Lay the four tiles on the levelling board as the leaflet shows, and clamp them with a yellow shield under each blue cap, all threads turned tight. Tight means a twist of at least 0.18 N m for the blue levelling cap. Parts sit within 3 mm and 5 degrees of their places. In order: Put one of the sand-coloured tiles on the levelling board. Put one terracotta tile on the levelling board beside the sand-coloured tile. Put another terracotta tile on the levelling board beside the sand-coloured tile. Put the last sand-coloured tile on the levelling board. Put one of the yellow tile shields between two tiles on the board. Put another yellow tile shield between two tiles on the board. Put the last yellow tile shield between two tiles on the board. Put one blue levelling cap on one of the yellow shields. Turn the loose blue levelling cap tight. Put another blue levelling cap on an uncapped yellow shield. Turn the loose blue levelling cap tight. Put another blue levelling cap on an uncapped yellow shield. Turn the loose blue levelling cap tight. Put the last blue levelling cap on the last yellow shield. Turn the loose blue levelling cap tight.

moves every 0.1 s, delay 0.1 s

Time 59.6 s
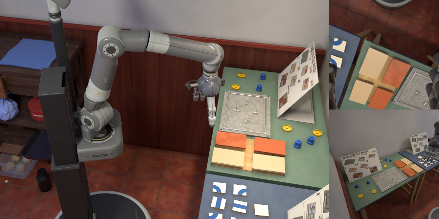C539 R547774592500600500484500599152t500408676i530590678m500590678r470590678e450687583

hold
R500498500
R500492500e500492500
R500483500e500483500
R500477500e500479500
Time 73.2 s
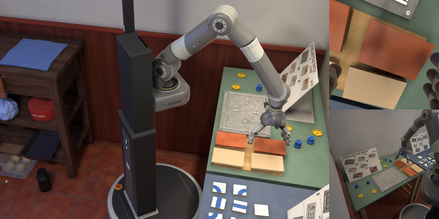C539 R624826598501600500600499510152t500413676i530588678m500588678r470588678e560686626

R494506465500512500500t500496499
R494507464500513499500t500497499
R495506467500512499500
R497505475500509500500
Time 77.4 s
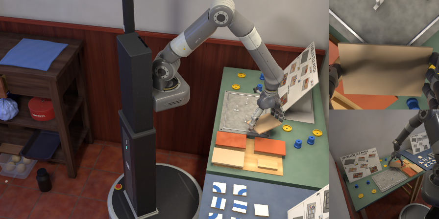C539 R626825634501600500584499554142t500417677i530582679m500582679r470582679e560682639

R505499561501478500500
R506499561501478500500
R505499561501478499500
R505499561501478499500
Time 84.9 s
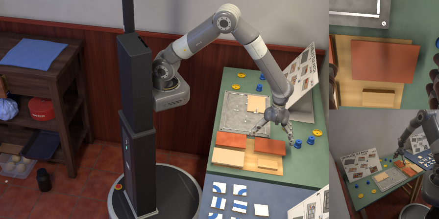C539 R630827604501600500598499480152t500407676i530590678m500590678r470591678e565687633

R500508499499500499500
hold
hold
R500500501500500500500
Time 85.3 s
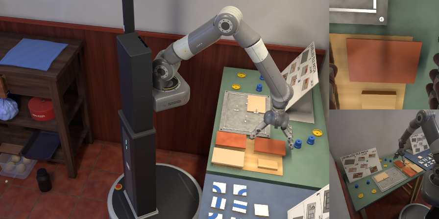C539 R630829604501600500598499479152t500407676i530590678m500590678r470591678e566689631

R500502501
R500506501
R499510501
R500515501
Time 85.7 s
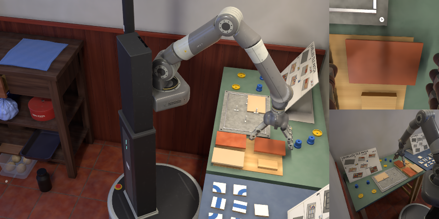C539 R630831604501600500598499479152t500407676i530590678m500590678r470591678e567690631

R500518501
R500516500
R500510500
R499505500
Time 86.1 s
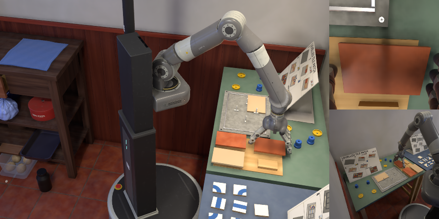C539 R630838604501600500598499479152t500407676i530590678m500590678r470591678e570693630

hold
R500500500
hold
R500500500500500501500t500505500i500495500m500495500r500496500
Rt500512500i500488500m500488500r500488500
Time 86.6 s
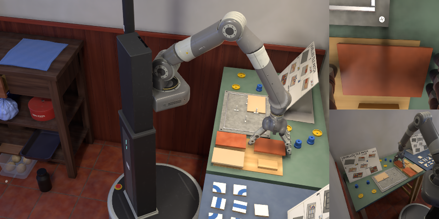C539 R630839604501600500598499479152t500407676i530590678m500590678r470591678e571694630

Rt500511500
Rt500505502i500498501m500498501r500499501
Rt500515506i500495503m500495503r500497503
Rt500528507i500489504m500489504r500490504
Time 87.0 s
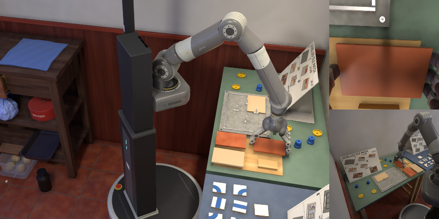C539 R630839604500600500598500479145t500414675i530582678m500582678r470582678e571694630

Rt500529506i500486504m500486504r500487504
R501500500t500529504i500485503m500485503r500486502
R501499500t500529504i500484503m500484503r500486503
R501493500
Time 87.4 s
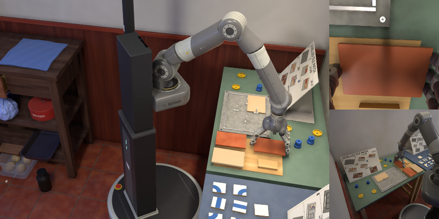C539 R629839604500600500598500479142t500417678i530582679m500582679r470582680e571694630

R500484500i500485503
R499473502499498499500
R498467506500494500500
R496473514500484500500
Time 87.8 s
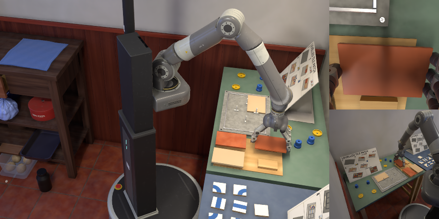C539 R630832604501600499598499480142t500417677i530582679m500582679r470582679e568690632

R495485521499476501500
R494494525499472501500
R494498526500470501500
R493499525500471501500
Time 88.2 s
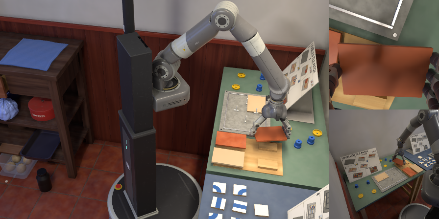C539 R628825613501600499599499513142t500417677i530582679m500582679r470582679e562684634

R493499525500471500500
R493499526500471500500
R493499526500471501500
R494499526500471501500
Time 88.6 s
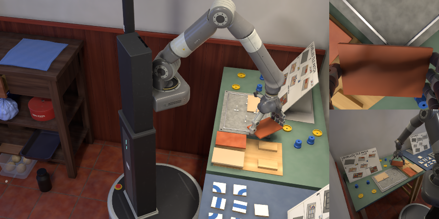C539 R624825624501600499583500556142t500417677i530582679m500582679r470582679e559682636

R494499526500471501500
R493499526500472501500
R494500524500473500500
R495501520500477500500
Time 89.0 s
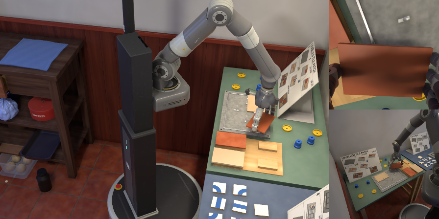C539 R621825636500600499549501587142t500417677i530582679m500582679r470582679e557680637

R496503516500482501500
R497507511501488500500
R498511505501494500500
R499507501
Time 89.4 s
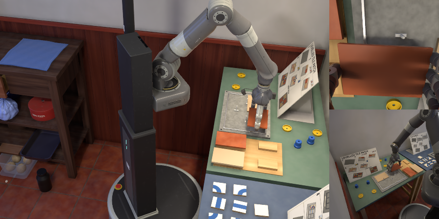C539 R620827643500600499522501598142t500417677i530582679m500582679r470582679e558680638

hold
R500499500
hold
R500500500
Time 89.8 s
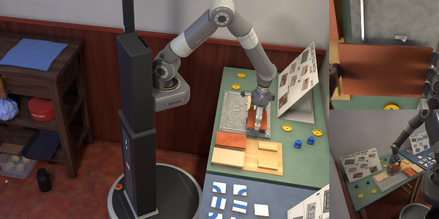C539 R620829643500600499520501598142t500417677i530582679m500582679r470582679e559681637

R500503500
R499507500
R499512500
R498515500
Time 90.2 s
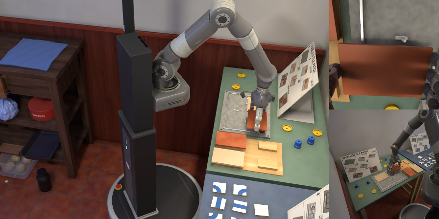C539 R619831643500600499521501598142t500417677i530582679m500582679r470582679e560682637

R498514500
R499513501
R500510501
R500506500
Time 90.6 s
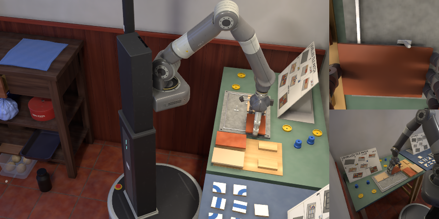C539 R619838644500600499521501598142t500417677i530582679m500582679r470582679e565686637

hold
R499500500
hold
hold
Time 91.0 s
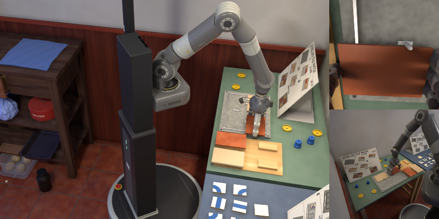C539 R619839644500600499521501598142t500417677i530582679m500582679r470582679e566687637

R500500500t500521504i500488503m500488503r500489503
Rt500507502i500496501m500496501r500496501
Rt500499500i500501500m500501500r500501500
Rt500498500i500502500m500502500r500502500
R500500500t500498500i500504500m500504500r500504500
hold
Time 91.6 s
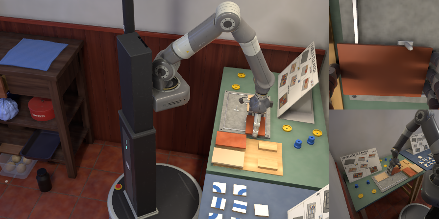C539 R619839644500600499521501598147t500414677i530584679m500584678r470584679e566687637

hold
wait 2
R500496499504500499500
R500492498509500499500
R499490496512500498500r500498500
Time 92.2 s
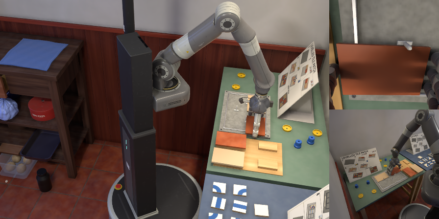C539 R619839644501600502521498598151t500413677i530587679m500587678r470587679e565687635

R500490497512500497500t500499500r500499500
R500492499510500498500t500498500i500501500m500501500r500500499
R500494499507500499500t500497500r500502499
R501495501505500499500t500498499r500502499
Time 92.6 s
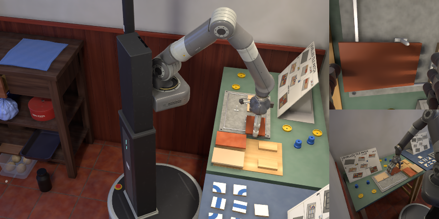C539 R619835643504598517520482596152t500412677i530587679m500587678r470585679e559687621

R502496505504500499500
R502498509503500499500
R503500513r500501500
R502501513
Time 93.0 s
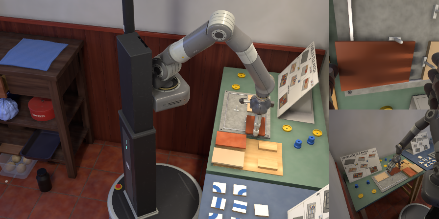C539 R620833645505597523520476595152t500409675i530588678m500588678r470587678e557687617

R502500513
R502500510t500502501
R502500508
R501500506
